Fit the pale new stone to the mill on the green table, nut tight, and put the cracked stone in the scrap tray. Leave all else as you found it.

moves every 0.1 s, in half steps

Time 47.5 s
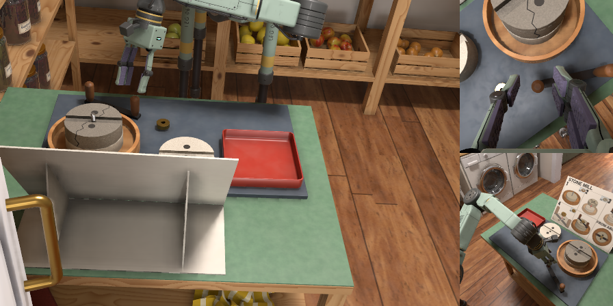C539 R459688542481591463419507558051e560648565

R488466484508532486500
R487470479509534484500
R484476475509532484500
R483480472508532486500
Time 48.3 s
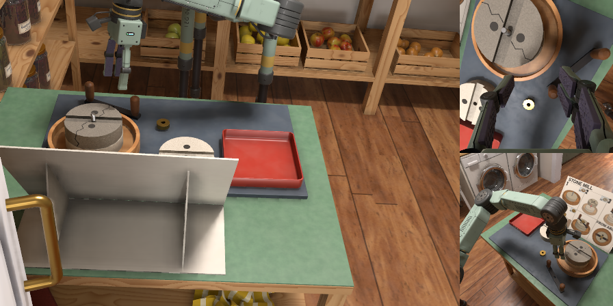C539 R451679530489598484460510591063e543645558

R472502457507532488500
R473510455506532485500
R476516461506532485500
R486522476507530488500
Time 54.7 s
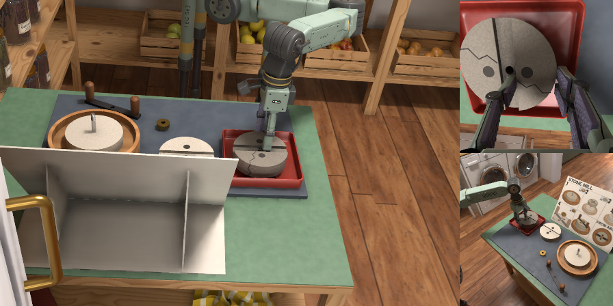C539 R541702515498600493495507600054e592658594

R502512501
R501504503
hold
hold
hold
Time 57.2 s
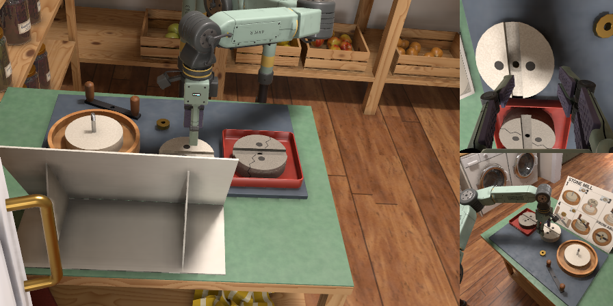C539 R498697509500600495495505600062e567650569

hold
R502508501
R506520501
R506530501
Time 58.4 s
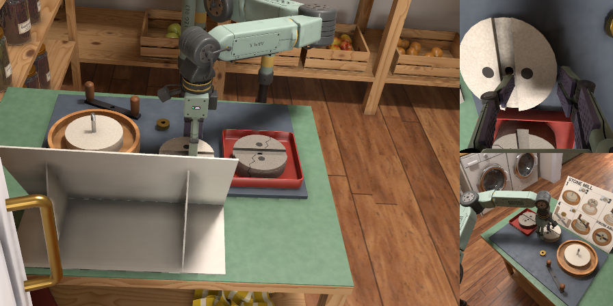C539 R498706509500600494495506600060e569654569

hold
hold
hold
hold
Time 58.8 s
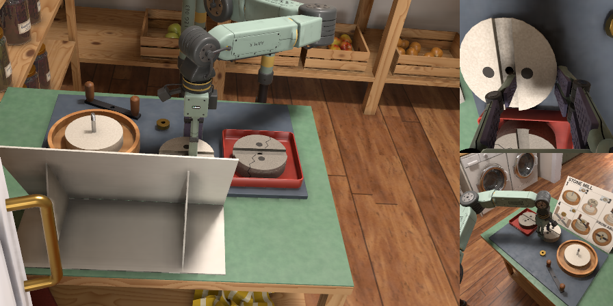C539 R498706509500600494495506600054e569654569

hold
hold
R500496500
R500490500
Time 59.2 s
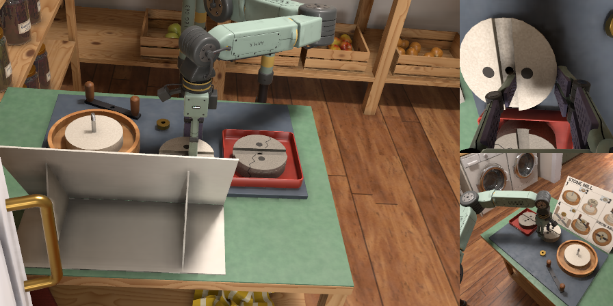C539 R498706509500600494495506600054e569654569

R500478500
R500462500
R500442500
R498420499
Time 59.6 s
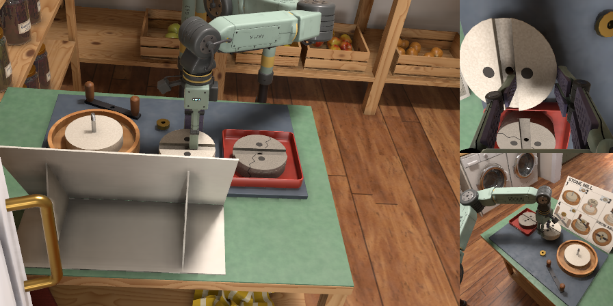C539 R498698509501600496495504600054e567651569

R492404502
R479400504
R455412507
R431430512
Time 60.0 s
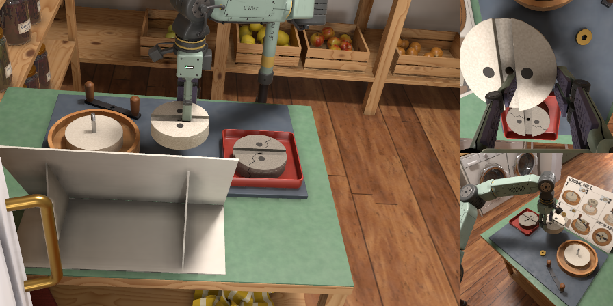C539 R491679511501600496495504600054e561642568

R413454516
R403472517
R402488519
R402492519
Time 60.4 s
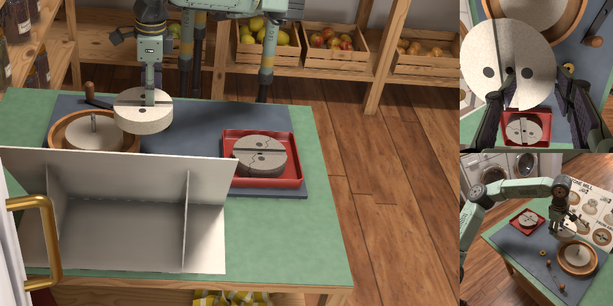C539 R470676514501600496495504600054e546637563

R403492517
R405492518
R415492517
R428494514
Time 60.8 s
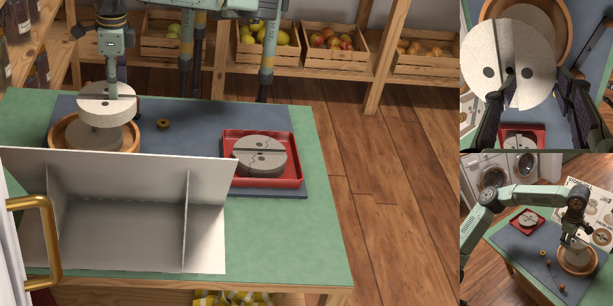C539 R450676518501600496495504600054e530636559

R447500509
R468504505
R486502504
hold
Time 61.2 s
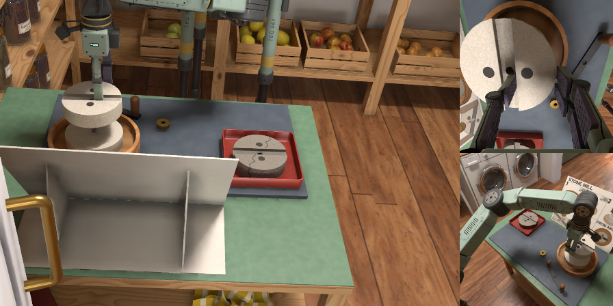C539 R444678519501600496495504600054e524637557

hold
R500490500496500503500
hold
R500494500495500502500
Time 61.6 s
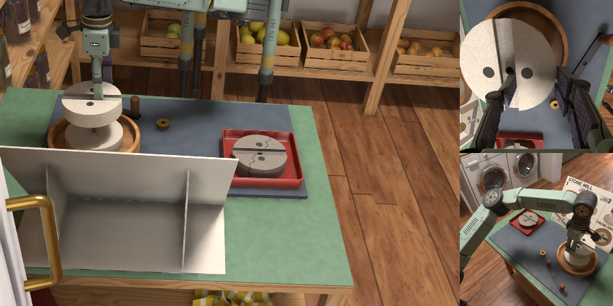C539 R444678519500600495495505600054e524637557

R501500503494500503500
R501506503493500505500
R499506502
R500502500
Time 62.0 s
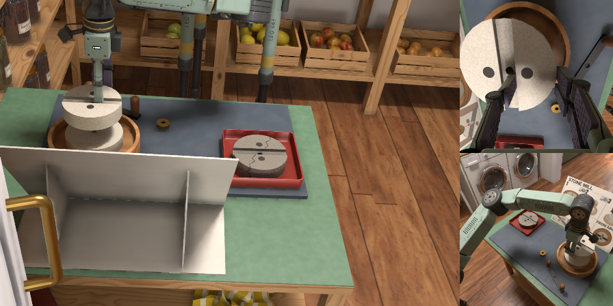C539 R444680519498600493495507600054e527638557

R500504500
R500506500495500502500
hold
R501494503
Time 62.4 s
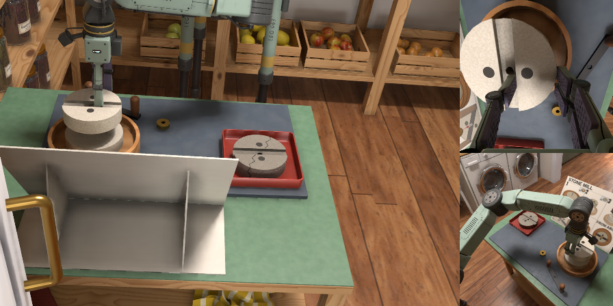C539 R444683519498600492495508600054e527639557

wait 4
R500490500
hold
hold
hold
R501504503
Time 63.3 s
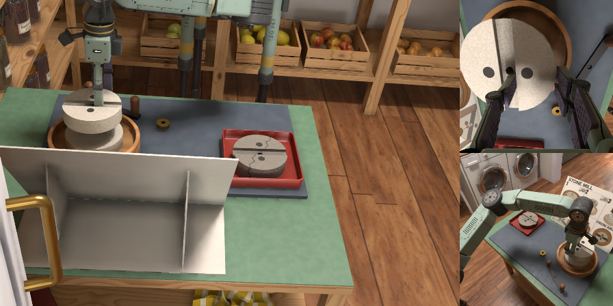C539 R444682519498600492495508600054e527639557

R501516503
R500522500
R500522500
R502520501
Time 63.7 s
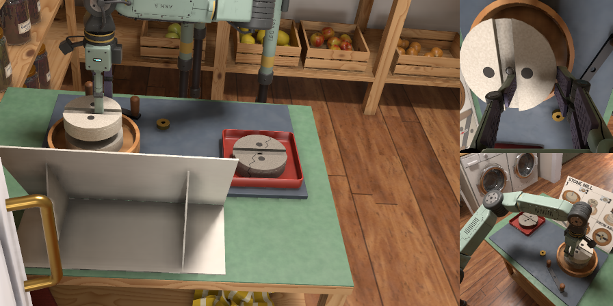C539 R444689519498600492495508600054e528641556

R500516500
R500512500
R500506500
R502500501
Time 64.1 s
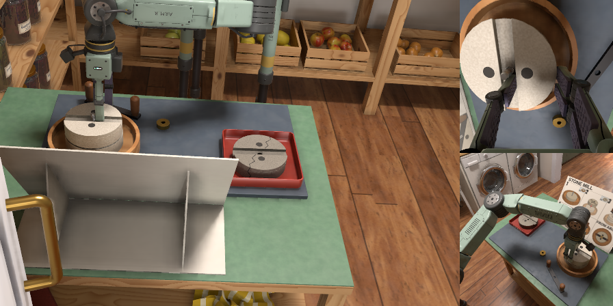C539 R444693519498600492495507600054e529643555

hold
hold
R500492500
R500498500500500500514
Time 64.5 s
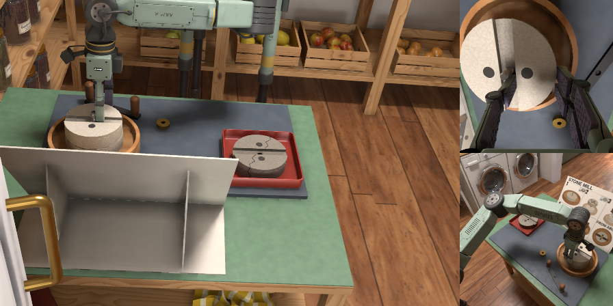C539 R444693519498600493495507600054e529643555

R500498500500500500508
hold
hold
R502500501
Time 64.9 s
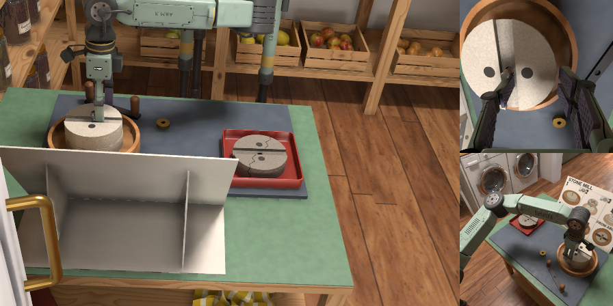C539 R444693519498600493495507600062e529643555

R502480501
R504460500499498502500
R503454502497488505500
R503460506495478509500
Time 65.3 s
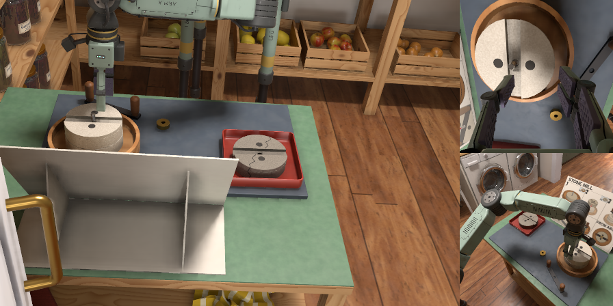C539 R444685520496599491488509599062e530640557

R507470513493472512500e528504504
R513476521492468514482e540516502
R518486529494468515500e548508509
R522492535492468514500e551510510
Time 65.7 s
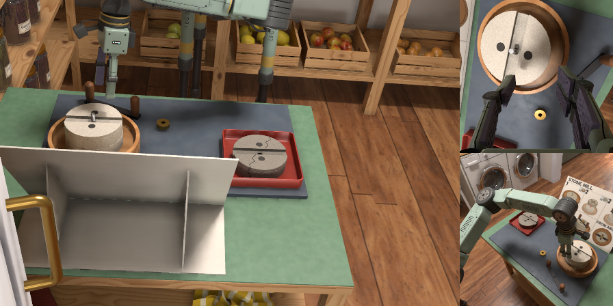C539 R448681525488598483464512593055e538641558

R526498540493468512500e551520508
R527500542494468515500e550514512
R527502542494468515500
R527504542493468512500
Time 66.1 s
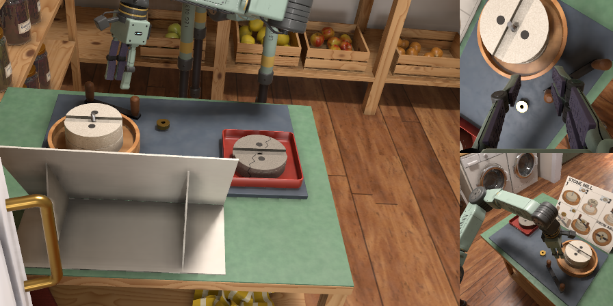C539 R454681534483595473441512580044e550643561

R523508536493468512500
R521512532494468515500
R518516529494468515500
R516518525494468515500
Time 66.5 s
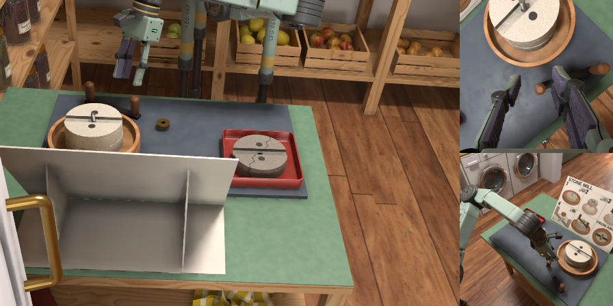C539 R458684541481591463422508562044e559642566

R513522519493468512500e515508506
R509526512493468512500e506532490
R505530507495468513500e502530488
R503528506495472513500
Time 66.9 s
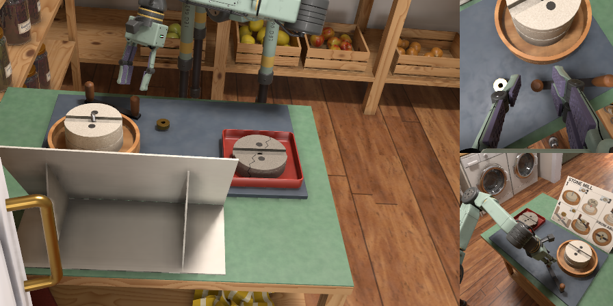C539 R460690544481587454409502541044e561646566

R501516503496484507500
hold
R500500500500500500500
hold
R500504500
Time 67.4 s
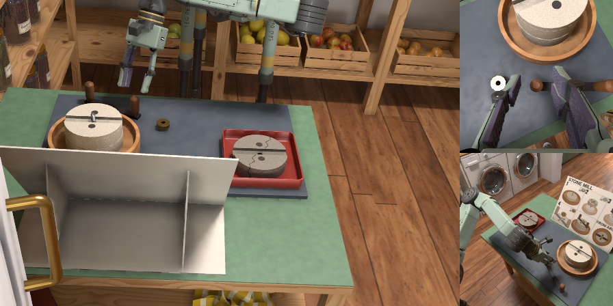C539 R460691544482586452407500536044e561646566

R500524500
R500544500
R500552500
R500552500
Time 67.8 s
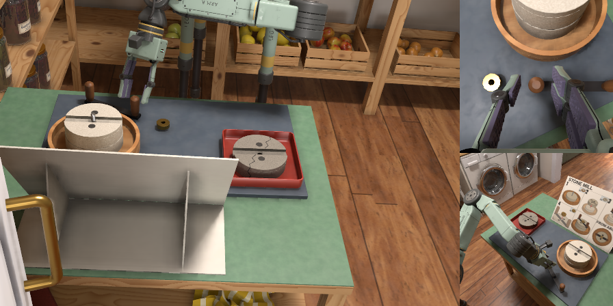C539 R460700544482586452407501537044e561649565

R500542500
R500532500
R500516500
hold
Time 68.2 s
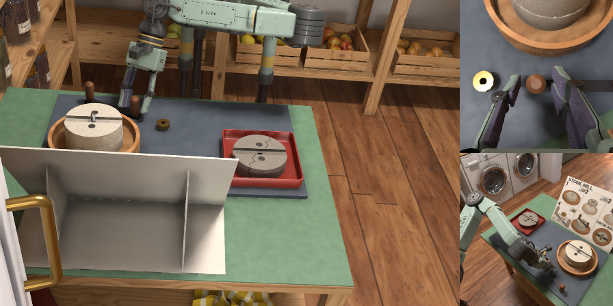C539 R460706544482586452407501537044e561652564

hold
R500500500500500500465
hold
hold
hold
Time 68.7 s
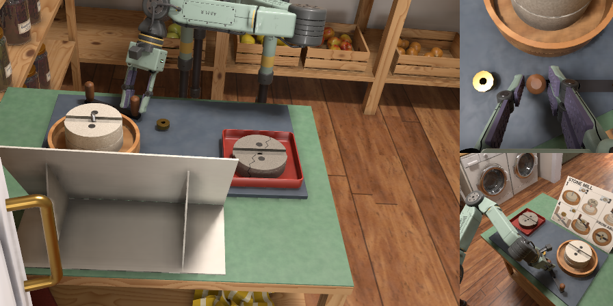C539 R460706544482586452407501537030e561652564

hold
hold
hold
hold
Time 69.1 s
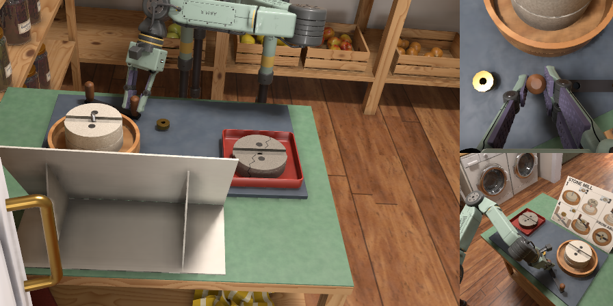C539 R460706544482586452407500537022e561652564

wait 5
R500502500
hold
hold
R500478500500498500500
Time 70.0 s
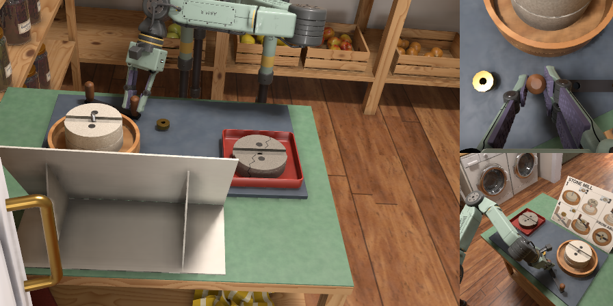C539 R460706544482586452407500537021e561652564

R500452500500494500500
R499424497500486500500
R500406491500480500500
R499404474502476501500
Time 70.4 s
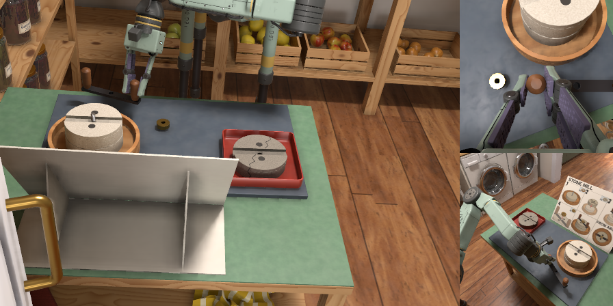C539 R460691543487586451404501528021e558644565

R496414454502472501500
R493436427499472502500e460490485
R492460408497474501500e457518471
R491486401497476501500e457516474
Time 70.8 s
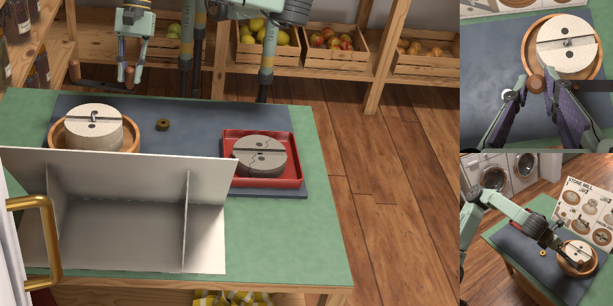C539 R459678531495586450400500510021e549640563

R490498403497480501500
R493510423497484501500
R496520450497490501500
R498514476
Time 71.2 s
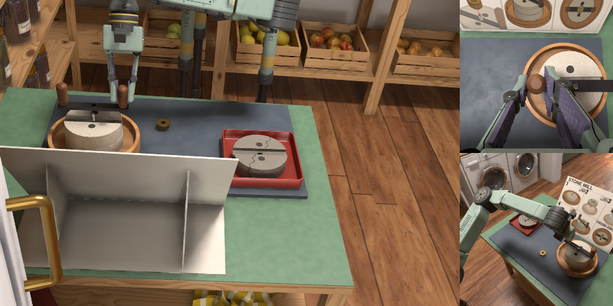C539 R457679512504586450400501494021e542642559

R498504495499500502500
hold
R500500500499500502500
hold
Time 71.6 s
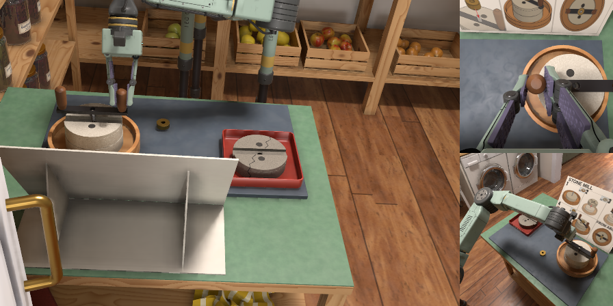C539 R457680511504586449400501494021e542642559

R502504501499500502500
R502508501498500503500
R502510501
R501512503495500502500
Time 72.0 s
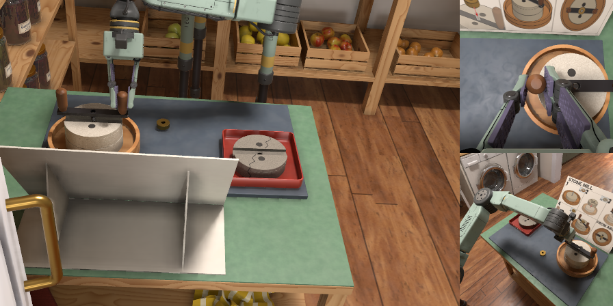C539 R457682511503585448400499494021e543643559

R499514506486500501500
R498514508479500500500
R499512506485500498500
R501512503
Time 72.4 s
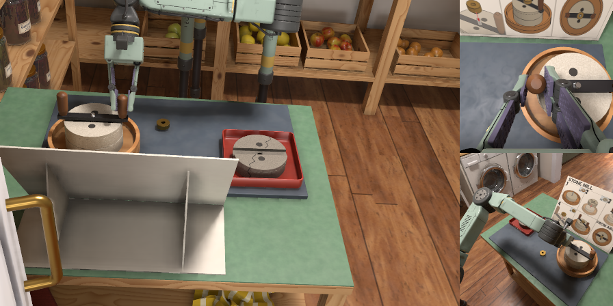C539 R457685512503579438400500494021e545643559

hold
R500502500502500501500
R500500500508500502500
R499502497512500502500
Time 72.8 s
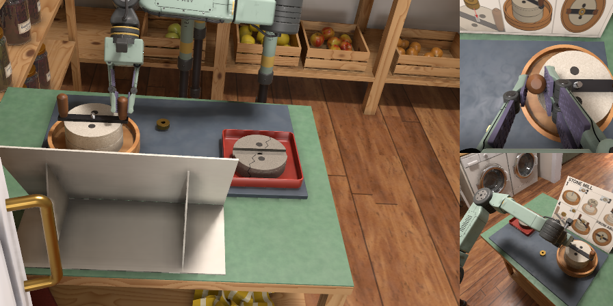C539 R457686512503581442400500494021e545644559

R500506496514500503500
R500508496512500502500
R500504496508500502500
hold
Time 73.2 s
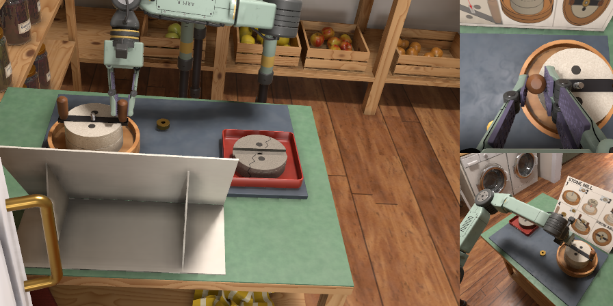C539 R457687511502586449400499494021e544646558

hold
hold
R500502500500500500522
hold
hold
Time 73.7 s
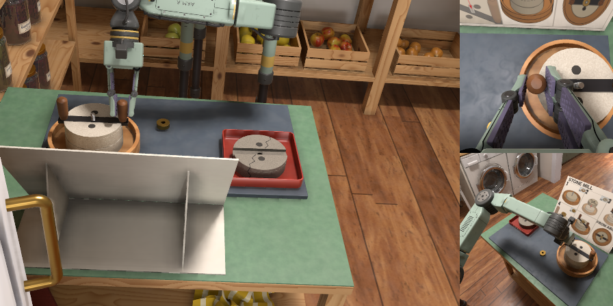C539 R457687511502586449400499494028e544646558

R500500500500500500500
hold
hold
R500486504
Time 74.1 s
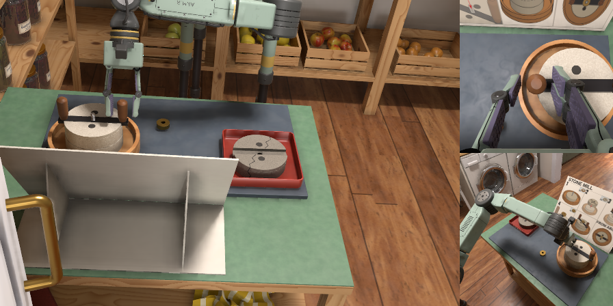C539 R457687511503586449400499494044e544646558

R499460513
R508438530507498499500
R526432547520494502500
R550456558529490505500
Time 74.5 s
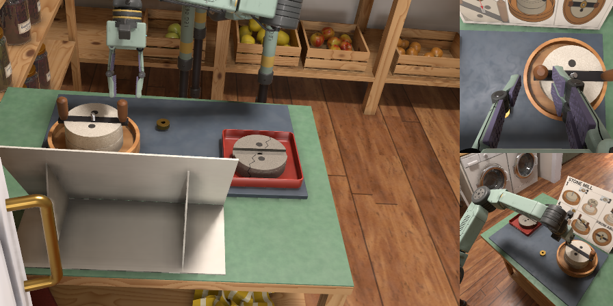C539 R460675518503589455400499492044e545640561

R571492565532490504500
R575534563532490504500
R565566552535490503500e562536516
R548588541537490504500e549530516
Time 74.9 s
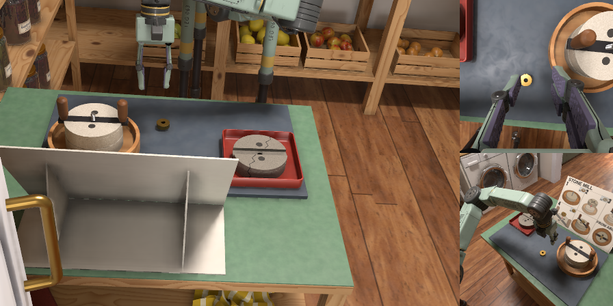C539 R474680530502597477401498485044e558645565

R531602527535490503500e530542503
R515596513526492503500e516552493
R506580506520494502500e509552489
R501550503513496501500e500532491
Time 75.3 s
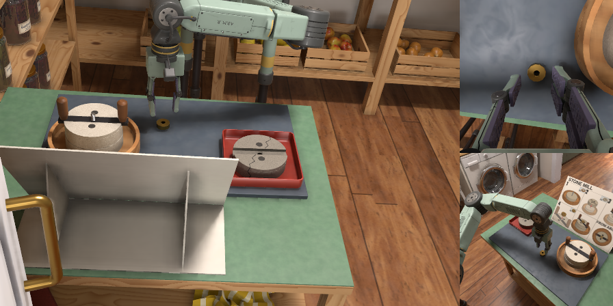C539 R479701534500600497402500478044e563655564

R499520502
hold
hold
hold
